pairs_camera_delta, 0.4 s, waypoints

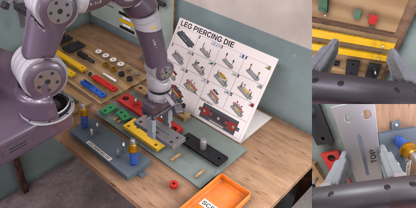R 10 76 1250, 0 80 61, -71 43 -56, 56. L -514 -307 1667, 0 79 61, -71 -43 56, 94. Base. Camera 934, 0 -79 -61

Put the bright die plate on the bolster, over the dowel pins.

R: position x=-118 y=-44 z=+47 rotation rx=+0.4 ry=+0.4 rz=+0.3 grip=-10 | L: position x=-1 y=+0 z=+0 rotation rx=+0.1 ry=+0.0 rz=-0.1 | base forward=+0 left=+0 turn_left=+0.0
